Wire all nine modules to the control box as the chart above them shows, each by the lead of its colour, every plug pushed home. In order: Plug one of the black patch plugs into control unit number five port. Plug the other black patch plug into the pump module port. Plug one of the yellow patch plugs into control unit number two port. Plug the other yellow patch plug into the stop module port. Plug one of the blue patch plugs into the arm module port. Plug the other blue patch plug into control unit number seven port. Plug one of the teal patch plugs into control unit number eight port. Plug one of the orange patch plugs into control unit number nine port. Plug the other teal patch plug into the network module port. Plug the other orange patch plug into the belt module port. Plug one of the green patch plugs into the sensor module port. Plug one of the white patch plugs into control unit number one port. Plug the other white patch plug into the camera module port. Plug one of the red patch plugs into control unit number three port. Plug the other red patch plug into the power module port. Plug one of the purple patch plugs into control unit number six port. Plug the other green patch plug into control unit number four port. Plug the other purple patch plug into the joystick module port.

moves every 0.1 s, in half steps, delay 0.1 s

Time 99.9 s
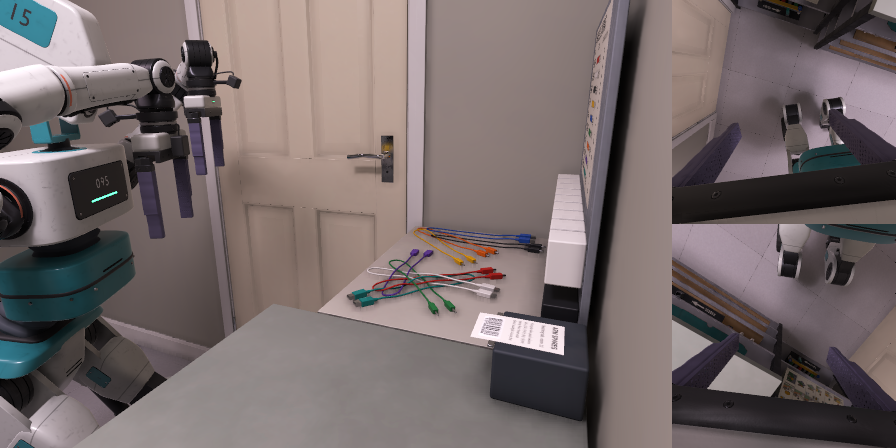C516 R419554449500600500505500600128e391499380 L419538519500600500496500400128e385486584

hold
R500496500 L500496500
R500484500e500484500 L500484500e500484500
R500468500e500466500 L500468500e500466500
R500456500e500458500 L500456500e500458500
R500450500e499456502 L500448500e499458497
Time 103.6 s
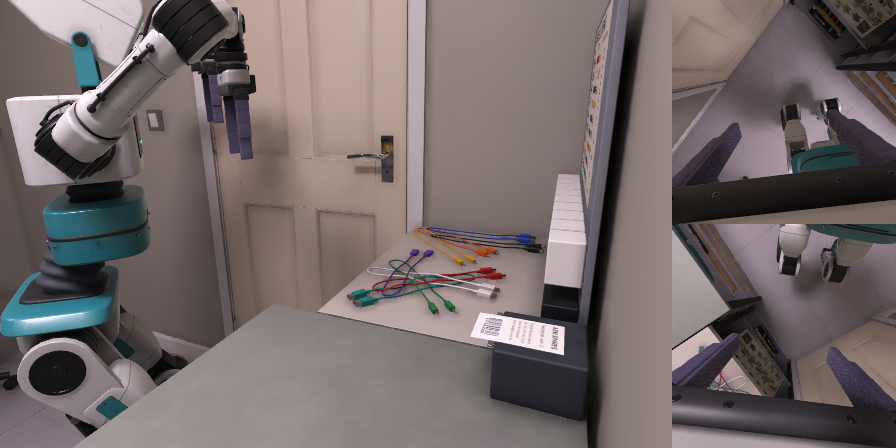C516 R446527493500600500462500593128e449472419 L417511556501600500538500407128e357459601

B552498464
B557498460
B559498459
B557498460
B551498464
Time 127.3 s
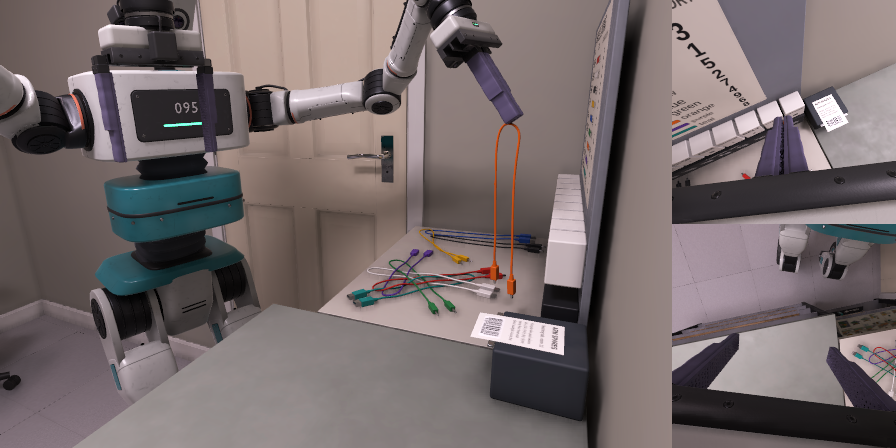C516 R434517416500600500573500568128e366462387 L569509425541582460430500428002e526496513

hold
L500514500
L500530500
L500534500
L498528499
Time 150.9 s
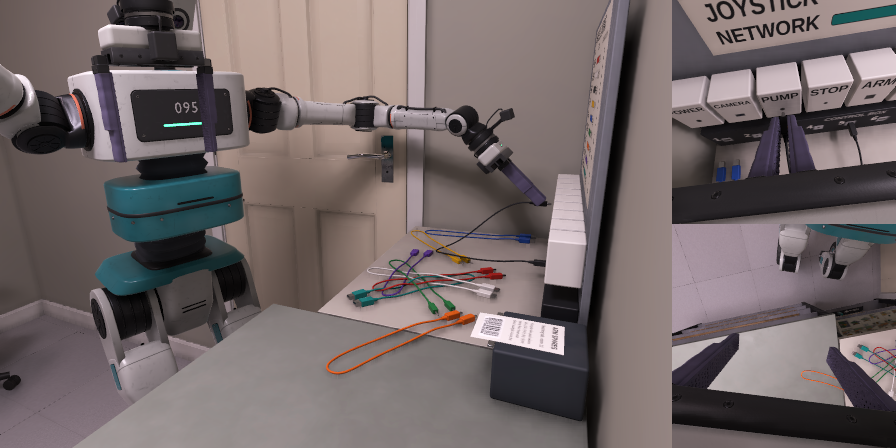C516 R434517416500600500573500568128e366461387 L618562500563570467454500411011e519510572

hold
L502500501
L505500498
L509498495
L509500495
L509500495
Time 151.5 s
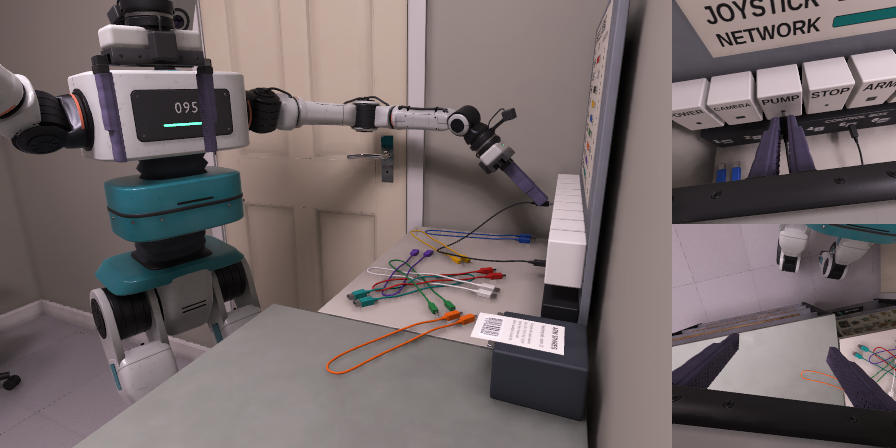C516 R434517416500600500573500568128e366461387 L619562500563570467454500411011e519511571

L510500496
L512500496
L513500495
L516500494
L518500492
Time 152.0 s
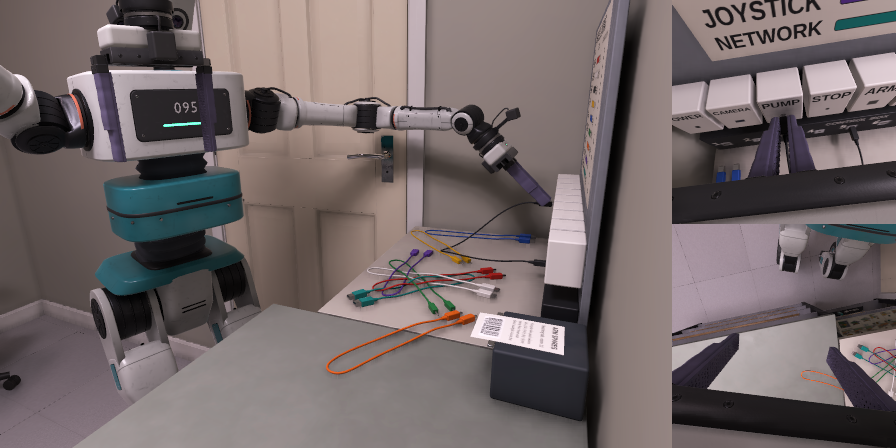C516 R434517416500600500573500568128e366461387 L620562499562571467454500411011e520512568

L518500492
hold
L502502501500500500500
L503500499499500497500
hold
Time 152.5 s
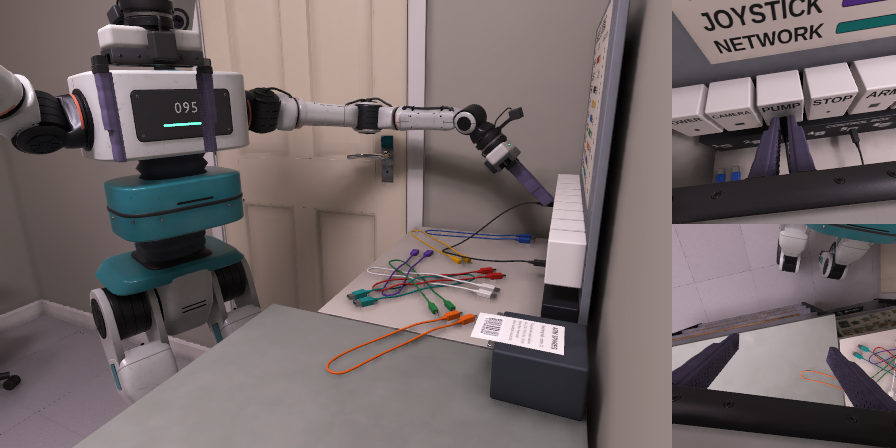C516 R434517416500600500573500568128e366461387 L621562498562571467454499411011e521512567

L503500499
L503500499500500500500
hold
L500500500
hold
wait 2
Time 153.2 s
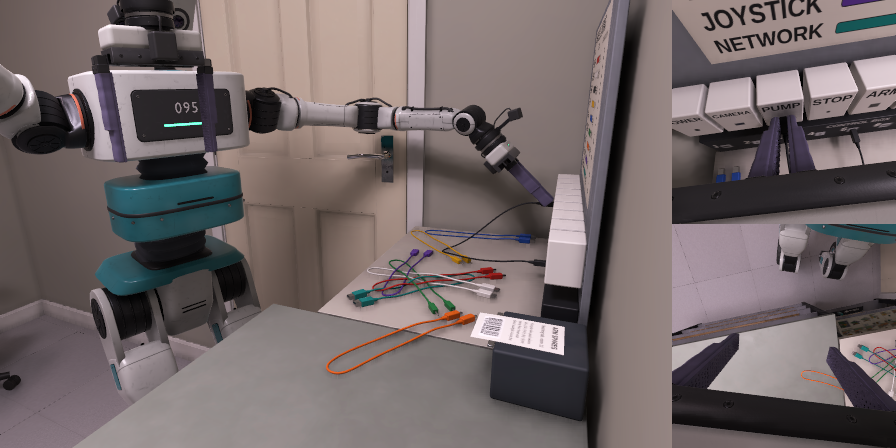C516 R434517416500600500573500568128e366461387 L621562498563571467454500411011e520512568

L500500500500500500510
hold
hold
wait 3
L486482507
L470464515
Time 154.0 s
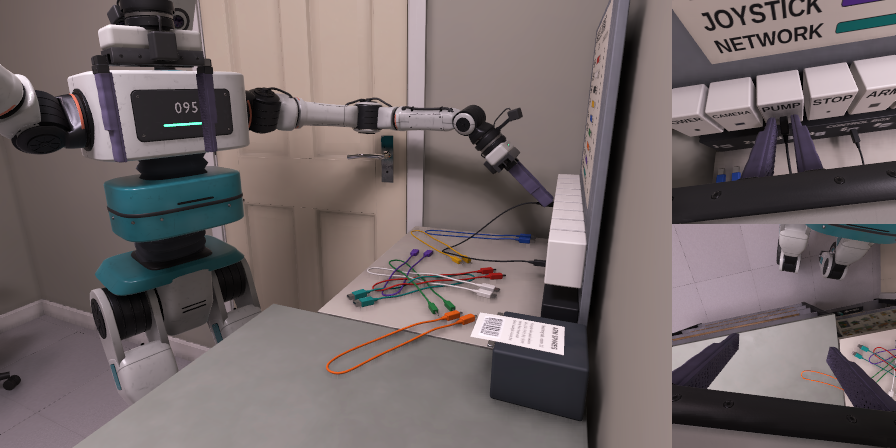C516 R434517416500600500573500568128e366461387 L621562498563571467454500411021e520512568

L457462515500506500500
L449476509500516500500
L436490503500526500500
L424496501500532500500
L419502501500536500500
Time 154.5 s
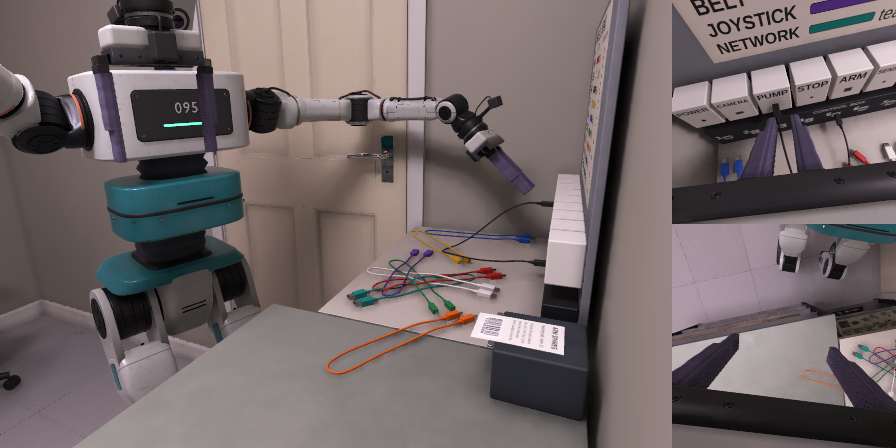C516 R434517416500600500573500568128e366461387 L609554501559570461445500417021e514506579

L419508501499538502500
L425522503501538503500
L432536506501536503500
L442558510499536502500
L449576513498536499500
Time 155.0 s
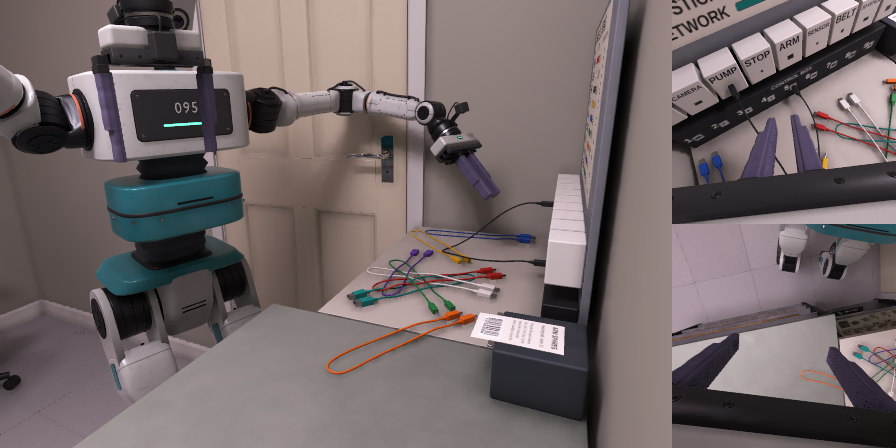C516 R434517416500600500573500568128e366461387 L587559502543571444420500440021e504498590

L456588516500536500500
L463590517500536500500
L470576514500530500500
L479554509500520500500
L487528505500510500500
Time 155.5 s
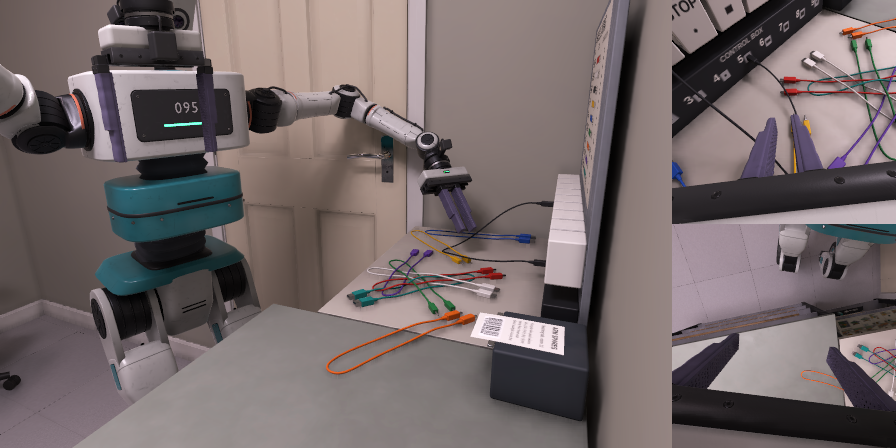C516 R435517416500600500573500568128e366461387 L576581507523571433405500468021e505501590

L495510502
hold
hold
L511512483500502500497
L522522468500504500500
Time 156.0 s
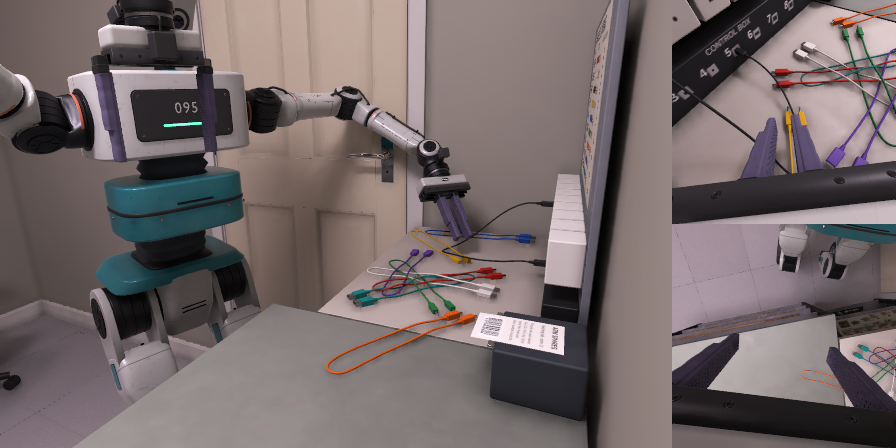C516 R434517416500600500573500568128e366461387 L575585507520570432404500472021e505502589

L519528469
L510526480
L495520487501500498500
L485516489
L488520493
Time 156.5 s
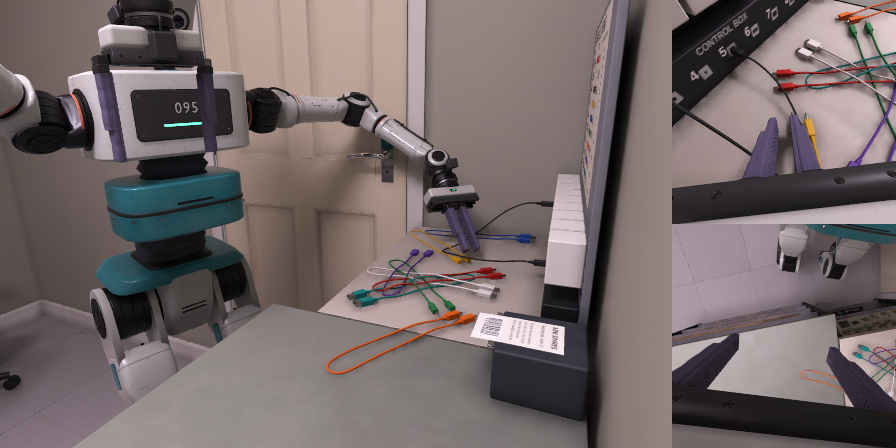C516 R434517416500600500573500568128e366461387 L578591501518571431403500474018e511506583

L494522498
L496520500502500501482
hold
hold
hold
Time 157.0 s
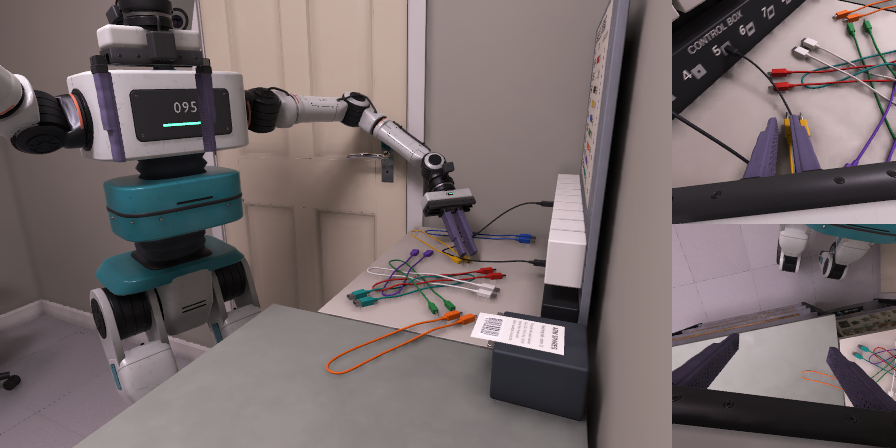C516 R434517416500600500573500568128e366461387 L576593500518570431403500474012e511507583

hold
hold
L503504499500500500500
hold
hold
L499504502
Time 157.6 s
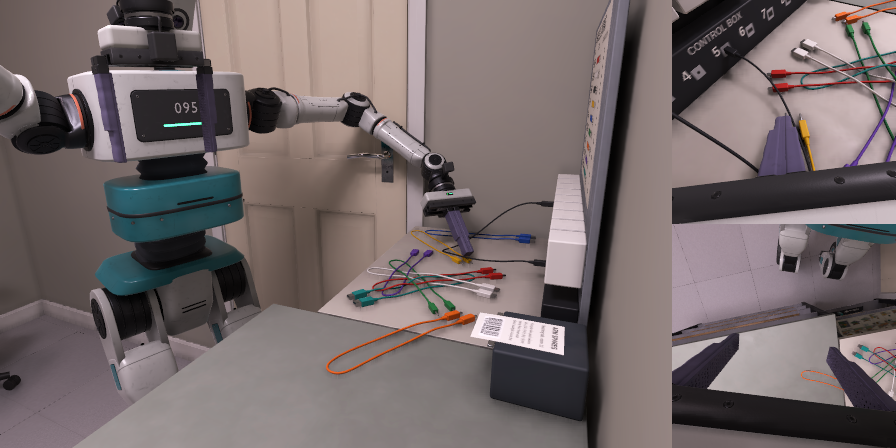C516 R434517416500600500574500568128e366462387 L576593500519569430403500474000e511506583

hold
L500500500500500500500
hold
hold
hold
L500502500500500500520
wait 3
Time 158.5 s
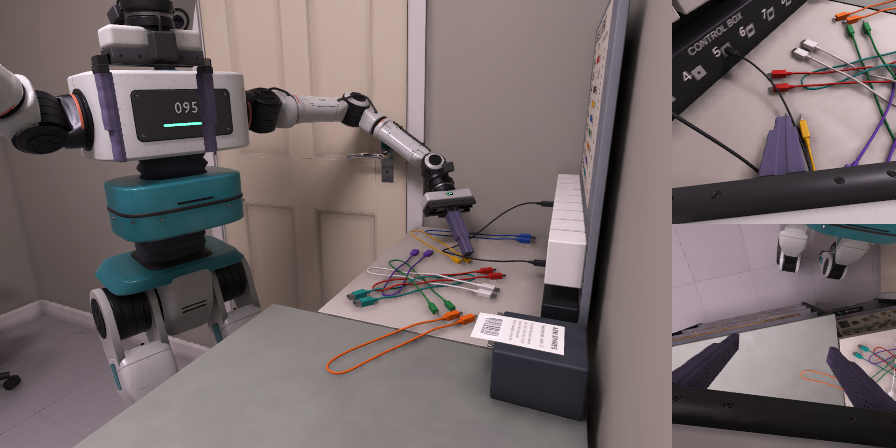C516 R434517416500600500573500568128e366461387 L576593500519569430403500474005e511506583

hold
hold
hold
hold
L493486512504502502500
L485470526
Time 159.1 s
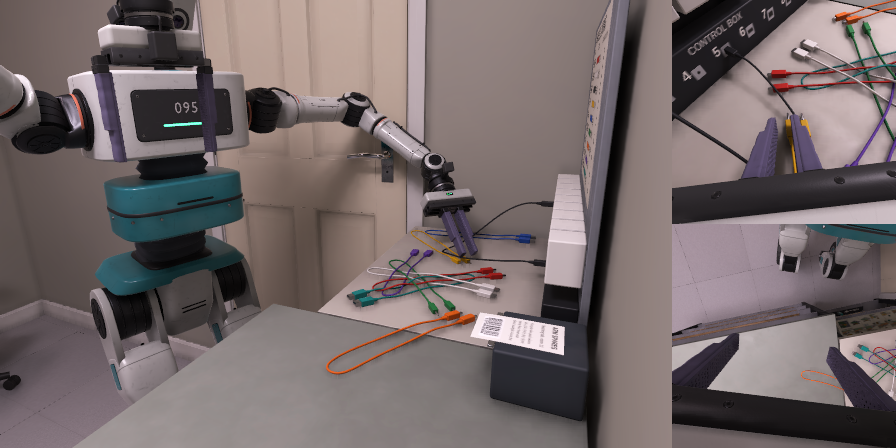C516 R434517416500600500573500568128e366461387 L576593500518570431403500474020e511506583

L490462535
L496466535
L500480522
L500494506
hold
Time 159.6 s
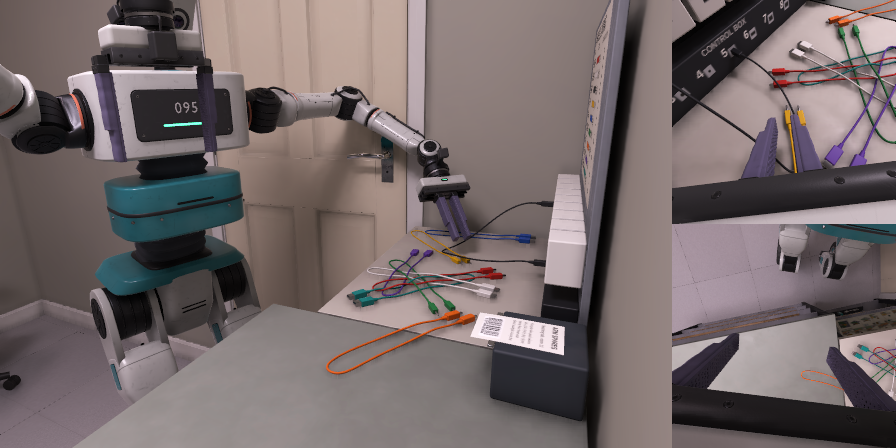C516 R434517416500600500573500568128e366461387 L574585507518571431403500475020e506502589

hold
L514512488500498500500
L523526475500496500500
L521532470
L515530474
L503518482
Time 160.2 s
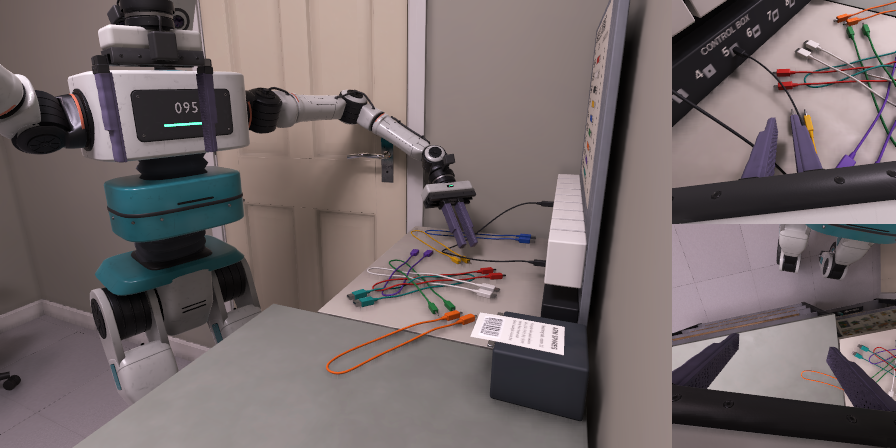C516 R435517416500600500573500568128e366461387 L578589503519570432404500473020e510505585

L493508491
L486502492
L487500495
L493498497
hold
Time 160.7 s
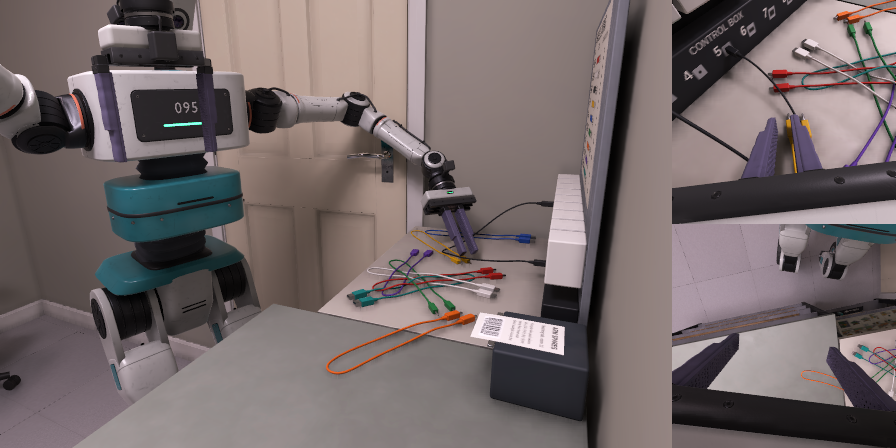C516 R434517416500600500573500568128e366461387 L576592500519571432404500473020e511506584

L498500499
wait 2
L500506500
L498512499
L498514499
L497518501502500501480
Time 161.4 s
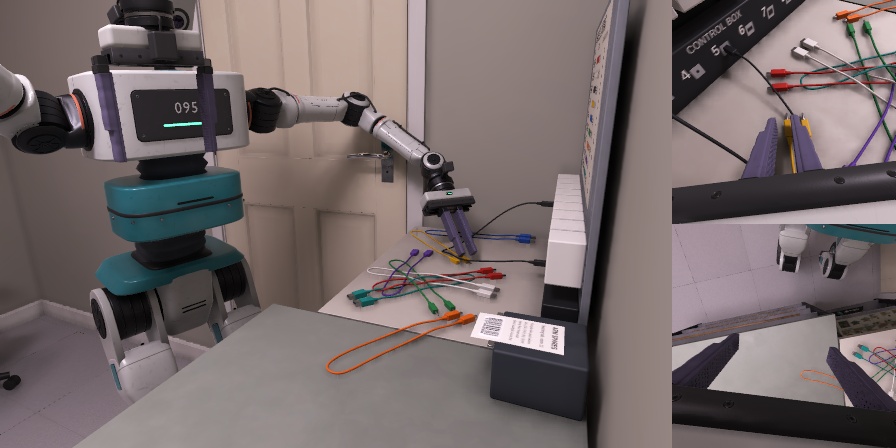C516 R434517416500600500573500568128e366461387 L576593499519570431404500473020e511506583

L497518501502500501500
hold
hold
hold
hold
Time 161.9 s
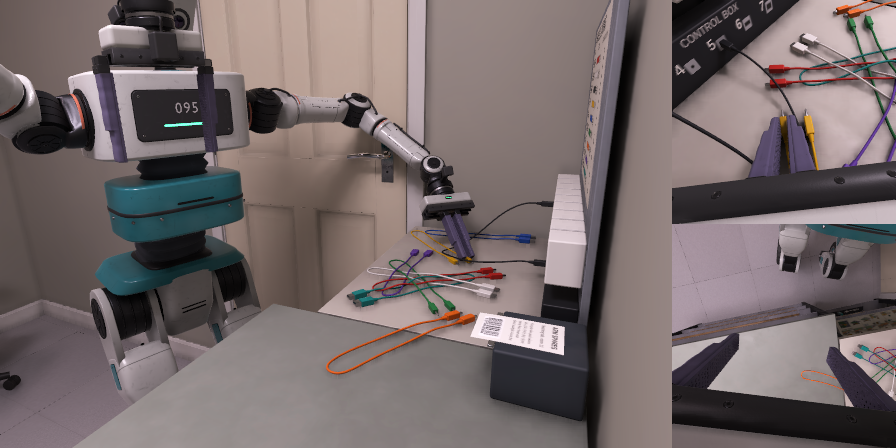C516 R435517416500600500574500568128e366462387 L575595500519571432404500473010e511507583

hold
hold
hold
L495476502
L491452505500498500500
L492436503500494500500
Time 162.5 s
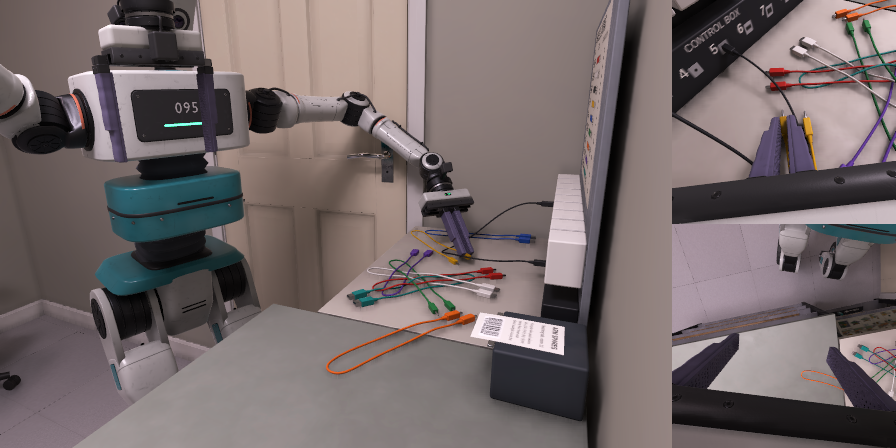C516 R435517416500600500573500568128e366461387 L575591500520571432404500473010e510506584

L498424499500488500500
L503410497499484502500
L507400499499482502500
L514396504500478500500
L525402513500476500500
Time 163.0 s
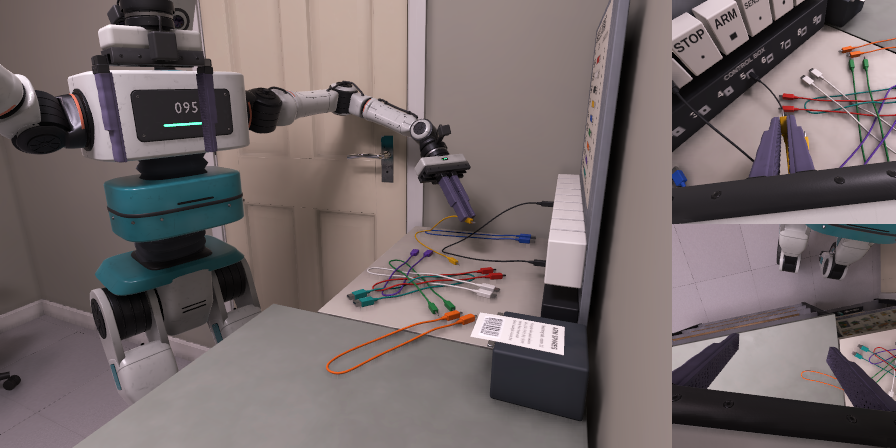C516 R434517416500600500573500568128e366461387 L575567500529571436409500459010e503498591

L549428533497474501500
L571456553497474501500
L583480565500476500500
L585498566500476500500
L581518564500474500500
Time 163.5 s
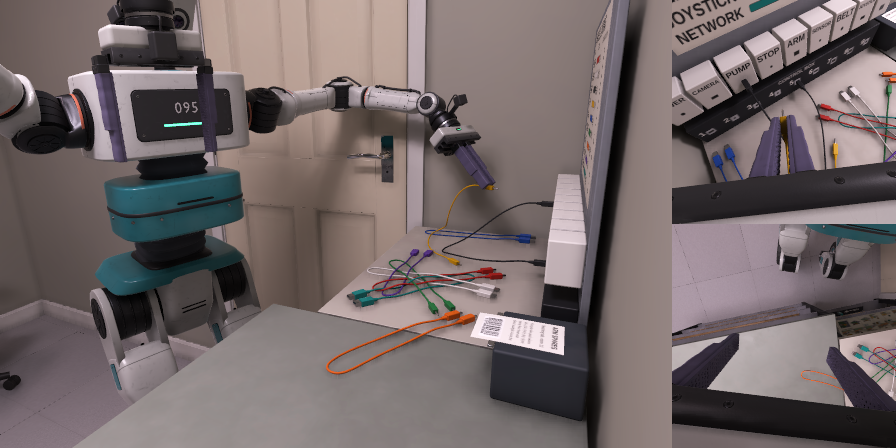C516 R434517416500600500573500568128e366461387 L592553513543571444421500439010e501496593

L576538562501474498500
L551570543501474498500
L528596522501474498500
L512606507501474498500
L512602498500476500500
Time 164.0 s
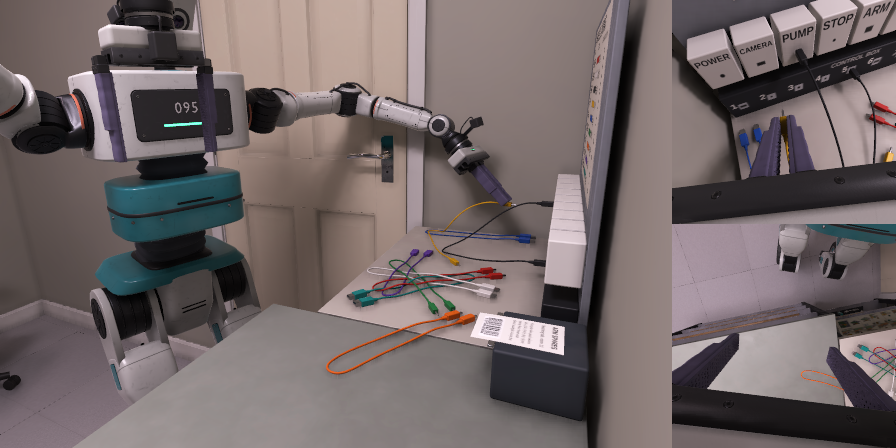C516 R434517416500600500573500568128e366461387 L607570524555571456438500422010e506500588

L530578485500480500500
L552552474501482498500
L557530472501484498500
L552512474501486498500
L543502479
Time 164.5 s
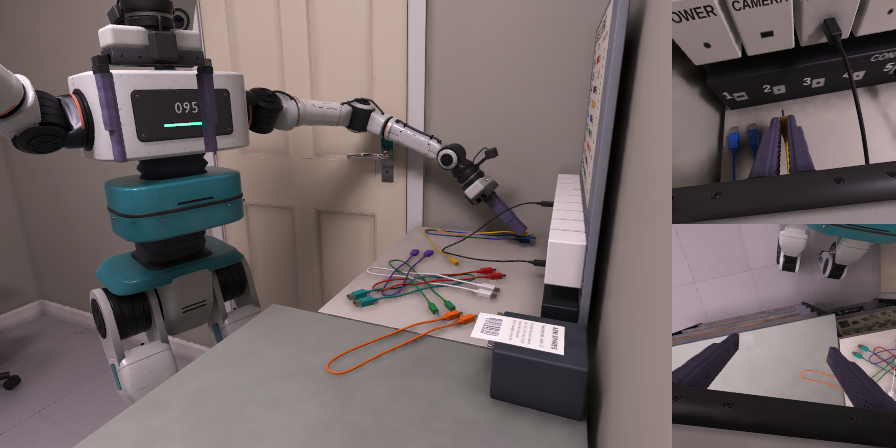C516 R435517416500600500573500568128e366461387 L618586519562570466452500412010e514511578

L536502482e519516465
L520500489500500500500
L506498496
hold
hold
hold
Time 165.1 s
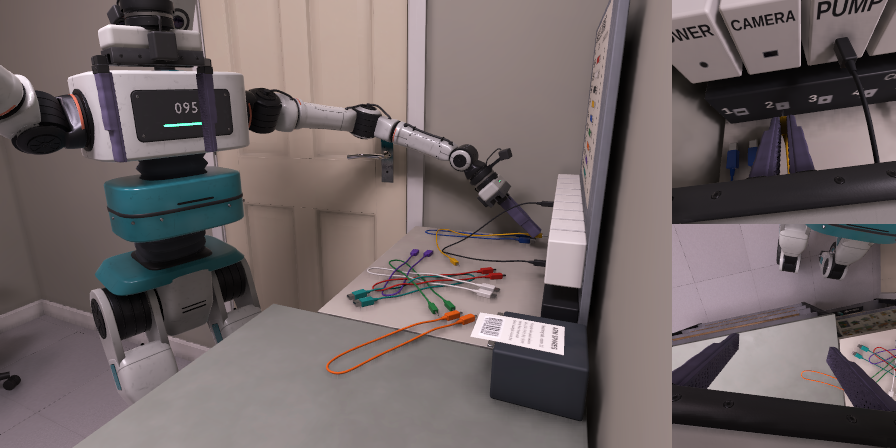C516 R434517416500600500573500568128e366462387 L624586516563570468454500411010e518515571

L503500499
L506500496
L509500495
L510500496
L510500496
L510500496
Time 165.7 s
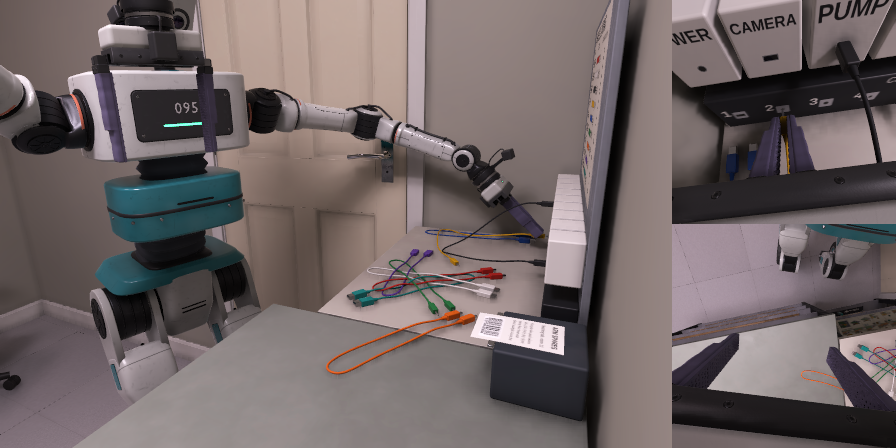C516 R434517416500600500573500568128e366462387 L626587515563570467454500411010e519516569

L511500494
L513500495
L514500493
L514500493
L516500492
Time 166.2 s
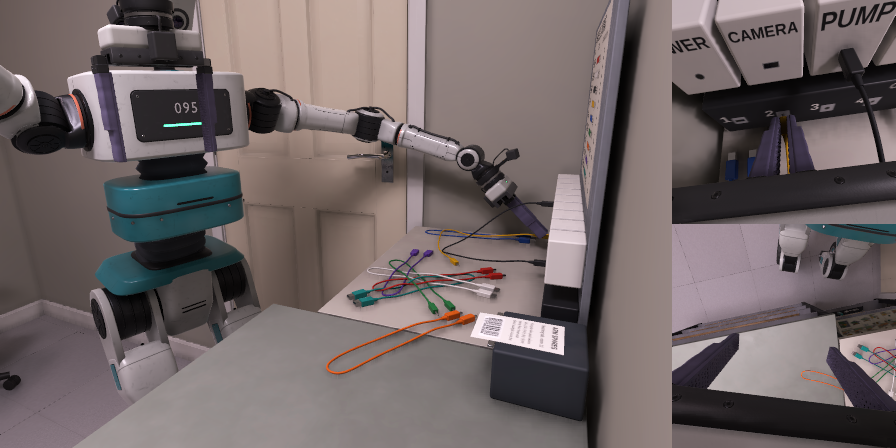C516 R434517416500600500573500568128e366462387 L628587514563571468454500411010e520517566

L516500492
hold
hold
L505500498
L503500499499500497510
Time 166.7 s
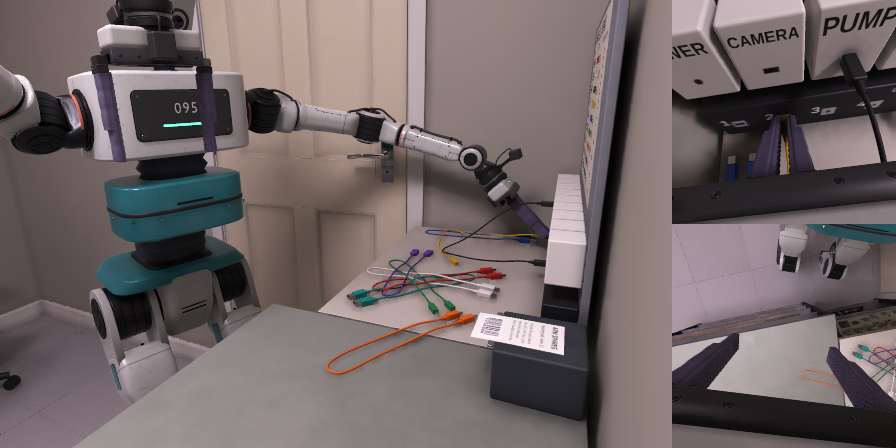C516 R434517416500600500573500568128e366462387 L629587513562571468454500411010e521518564

L500500500
hold
hold
hold
hold
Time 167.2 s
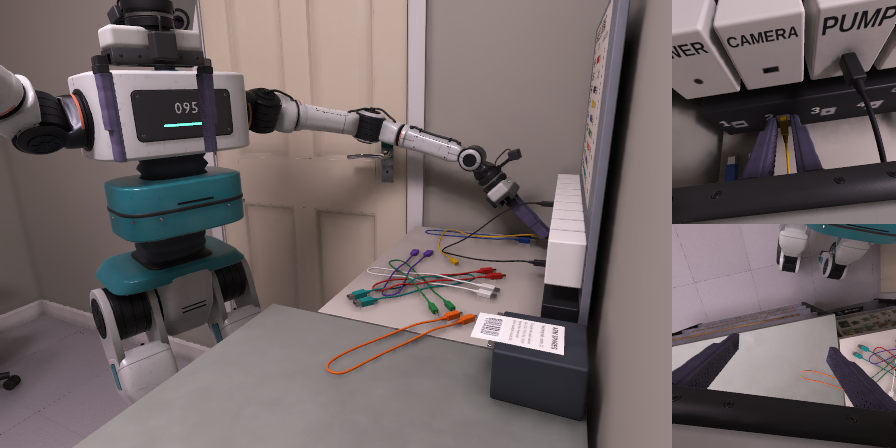C516 R434517416500600500574500568128e366462387 L629587513563570467454500411020e521518565

L500500500
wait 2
L486480507
L472460516
L466444518499504502500
L466434514499512502500
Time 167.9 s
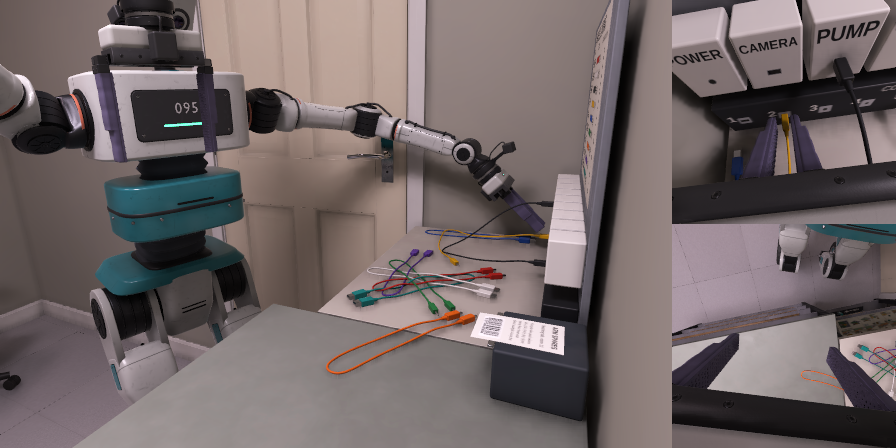C516 R434517416500600500573500568128e366462387 L625581515563570467454500411020e519514570

L468420515500520500500
L464410513500524500500
L452410506499526502500
L440420494499530502503
L423448477500532500500
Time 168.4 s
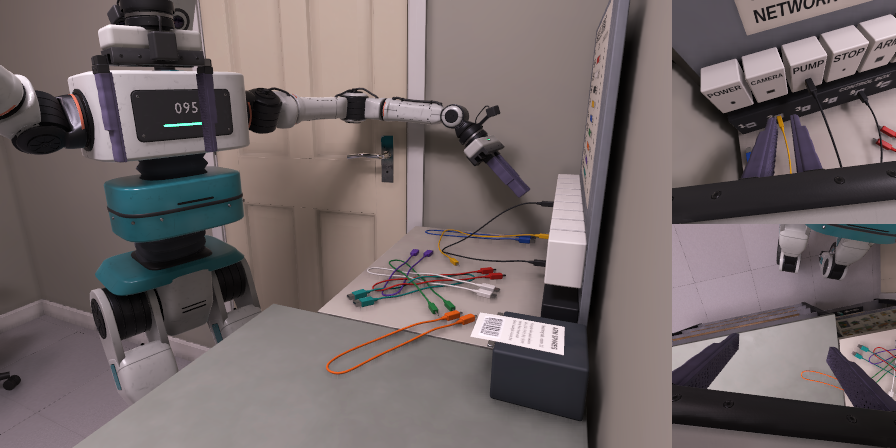C516 R434517416500600500573500568128e366462387 L614558519555571456437500422020e511504583

L408478461500530500500
L402494455499530502500
L400500454499528502504
L399500451499528502500e470488524
L399502451499528502506
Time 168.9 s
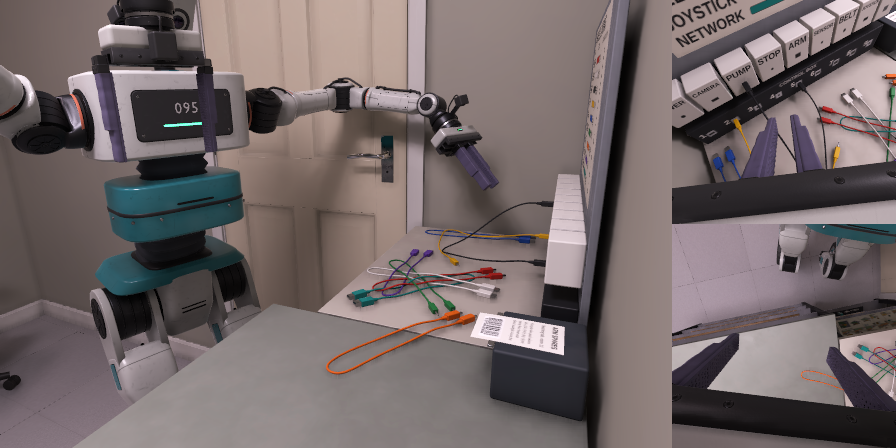C516 R434517416500600500573500568128e366462387 L588553508542571443419501442020e502497592

L405512454499530502500
L411528458499528502500
L441558471499518502500
L469588487
L488602493
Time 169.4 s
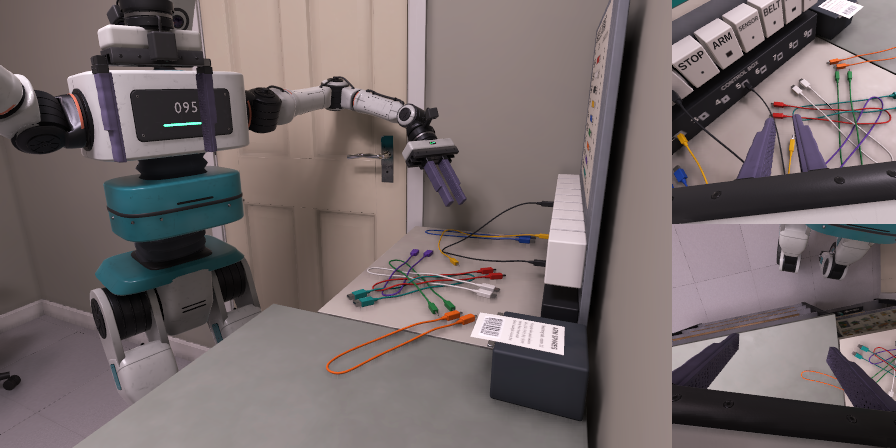C516 R434517416500600500573500568128e366461387 L566563498528571435408500460026e498495595

L496600498
L502580501
L501558503
L499530502
L499510502
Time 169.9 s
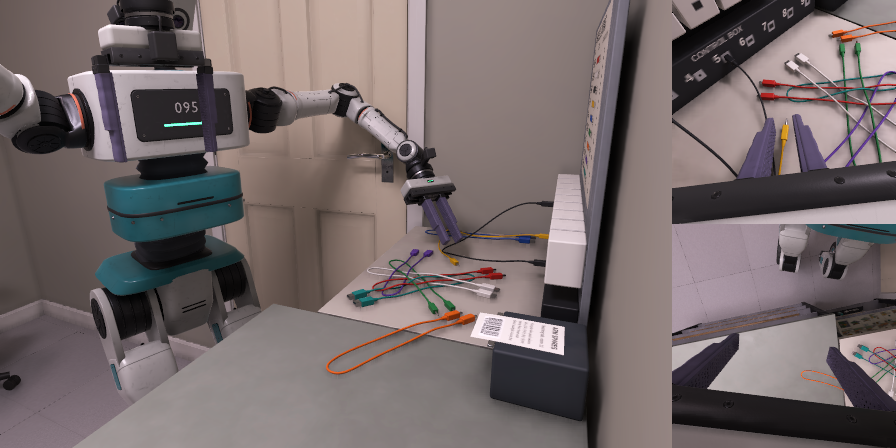C516 R434517416500600500573500568128e366461387 L566585498528571435408499460026e503499591

hold
L500500500
L500502500500500500496
L503512499500502500500
L505522498500506500500
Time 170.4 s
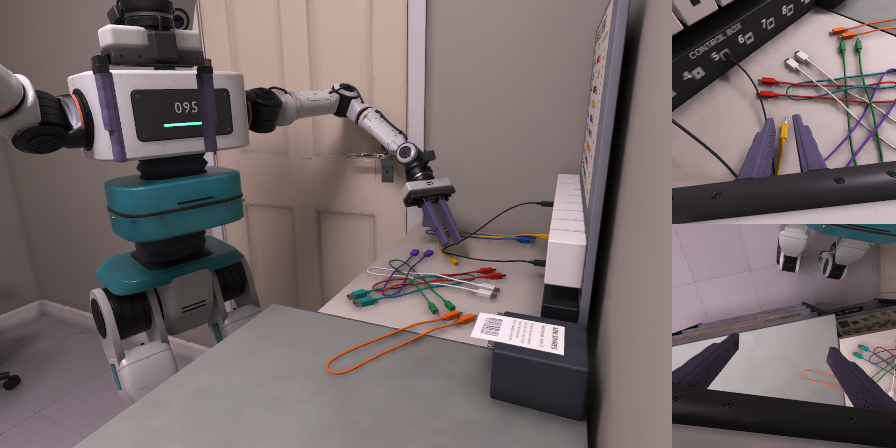C516 R434517416500600500573500568128e366461387 L566586498527571435408500461022e504500590

L506526496500508500500
L504526495501508498500
L502524494501506498500
L502522494500506500500
L501520498
